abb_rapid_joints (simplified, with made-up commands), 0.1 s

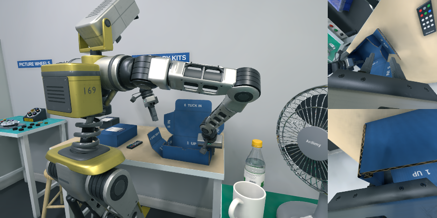R joints 69 75 -113 111 22 -31 69, 419 -342 26, 56 8 -82, -17 99 -2, 9. L joints 80 20 -89 111 80 -72 48, 353 -50 182, 2 -33 -94, 68 69 -23, 44. Torso joints 429. Base. Camera -439 -567 415, 85 49 -19, 50 -87 -1
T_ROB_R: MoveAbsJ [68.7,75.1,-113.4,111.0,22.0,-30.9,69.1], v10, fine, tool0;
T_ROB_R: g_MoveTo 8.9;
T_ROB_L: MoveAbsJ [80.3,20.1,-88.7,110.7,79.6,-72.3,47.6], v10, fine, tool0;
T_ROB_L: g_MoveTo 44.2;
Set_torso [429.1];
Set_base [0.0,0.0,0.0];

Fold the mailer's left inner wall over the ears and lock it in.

T_ROB_R: MoveAbsJ [67.3,74.4,-112.9,110.2,18.9,-31.4,71.2], v60, fine, tool0;
T_ROB_R: g_MoveTo 6.2;
T_ROB_L: MoveAbsJ [78.9,27.6,-87.9,117.6,76.4,-69.1,56.0], v300, fine, tool0;
T_ROB_L: g_MoveTo 47.2;
Set_base [0.1,0.0,0.0];
